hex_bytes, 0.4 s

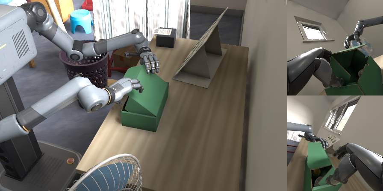R -77 737 885, 25 85 46, 68 -49 54, 72, tips 17 2 124, 28 91 125, 6 91 125, -17 91 121. L 11 797 1102, 15 57 -81, -19 82 54, 63, tips 18 -9 124, 27 -89 125, 6 -89 125, -16 -83 121. Base. Camera 926, -1 64 76, 100 2 0

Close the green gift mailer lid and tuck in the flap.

94B8B87DFA7B714A2F3F0800800800800800800800800800800800800800800800800800800454800800800800800800800800800800800800800800800
